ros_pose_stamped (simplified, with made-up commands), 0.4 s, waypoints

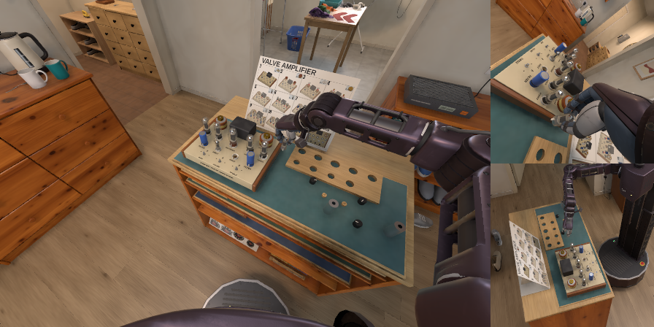R 572 -91 181, 16 -14 -98, 63 78 -1, 11, tips 13 25 105, 20 49 106, 5 50 106, -8 35 47, -18 35 43. Base. Head 5 52. Camera 127 4 614, 61 5 -79, 8 -100 0
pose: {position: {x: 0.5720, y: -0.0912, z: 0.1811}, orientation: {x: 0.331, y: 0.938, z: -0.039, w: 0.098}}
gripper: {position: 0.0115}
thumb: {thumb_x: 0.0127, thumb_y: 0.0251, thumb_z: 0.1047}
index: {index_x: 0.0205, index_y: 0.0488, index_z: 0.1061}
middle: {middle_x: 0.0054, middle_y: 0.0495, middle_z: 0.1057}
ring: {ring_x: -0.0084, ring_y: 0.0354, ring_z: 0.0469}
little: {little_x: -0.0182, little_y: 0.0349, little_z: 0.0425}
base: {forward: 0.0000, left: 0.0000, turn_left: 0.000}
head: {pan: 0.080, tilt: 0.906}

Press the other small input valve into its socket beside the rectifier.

pose: {position: {x: 0.5806, y: 0.0041, z: 0.2149}, orientation: {x: 0.379, y: 0.919, z: -0.043, w: 0.097}}
gripper: {position: 0.0000}
thumb: {thumb_x: 0.0130, thumb_y: 0.0374, thumb_z: 0.1015}
index: {index_x: 0.0187, index_y: 0.0414, index_z: 0.1033}
middle: {middle_x: 0.0051, middle_y: 0.0442, middle_z: 0.1034}
ring: {ring_x: -0.0085, ring_y: 0.0355, ring_z: 0.0468}
little: {little_x: -0.0177, little_y: 0.0342, little_z: 0.0431}
base: {forward: 0.0000, left: -0.0001, turn_left: 0.000}
